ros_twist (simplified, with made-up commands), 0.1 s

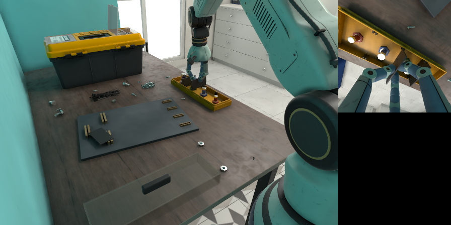R 326 -496 73, -3 -8 -100, 83 -56 2, 7, tips 0 -6 146, 12 8 147, -12 8 147. Base. Camera 91 359 453, 34 -78 -53, -92 -40 -1

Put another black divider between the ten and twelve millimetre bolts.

twist: {linear: {x: 0.007, y: 0.007, z: -0.003}, angular: {x: 0.00, y: 0.00, z: 0.00}}
gripper: {position: 0.000}
thumb: {thumb_x: 0.000, thumb_y: 0.000, thumb_z: 0.000}
index: {index_x: 0.000, index_y: 0.000, index_z: 0.000}
middle: {middle_x: 0.000, middle_y: 0.000, middle_z: 0.000}
cmd_vel: {linear: {x: 0.000, y: 0.000}, angular: {z: 0.00}}
